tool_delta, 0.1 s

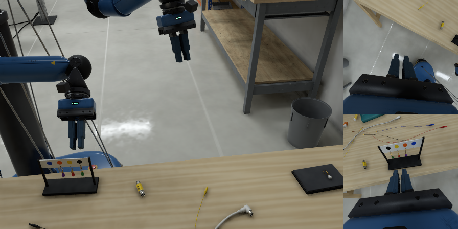R -263 572 660, 6 61 -79, -100 0 -7, 10. L 25 412 850, 19 94 -30, -92 5 -40, 13. Base. Camera 644, -1 59 81, 100 1 0

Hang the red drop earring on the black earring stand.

done
